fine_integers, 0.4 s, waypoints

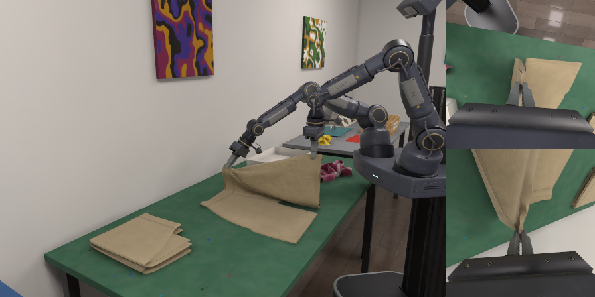R 776 -197 934, 60 4 -80, 52 74 43, 4. L 458 66 1043, 0 0 -100, 60 80 0, 6. Base. Camera 984 1371 1416, -11 -96 -24, -99 12 -2
77643,-19665,93414,9036,23658,3486,439,45799,6575,104321,9991,29780,31,610,0,0,0

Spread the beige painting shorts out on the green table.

76373,-20310,93484,8793,23773,3543,0,43813,5145,104375,9671,29899,30,636,1728,2169,-214
